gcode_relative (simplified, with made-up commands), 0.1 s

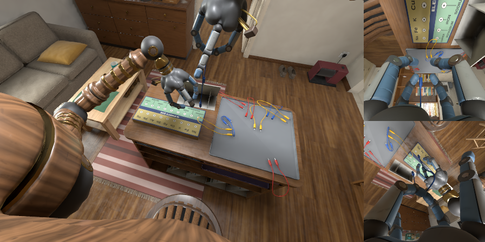R 598 97 502, 0 26 -97, -1 97 26, 0, tips 0 -7 164, 124 0 174, 0 8 164, -129 0 171. L 578 148 249, 1 -51 -86, 70 62 -36, 50, tips 0 35 179, 34 0 179, 0 -35 179, -34 0 179. Base. Camera 105 24 811, 52 17 -83, 31 -95 0

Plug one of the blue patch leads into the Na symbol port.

T1 G91 G1 X0.0 Y0.0 Z0.0 A0.0 B0.0 C0.0 S0.2
T2 G91 G1 X0.0 Y0.0 Z0.0 A0.0 B0.0 C0.0 S49.8
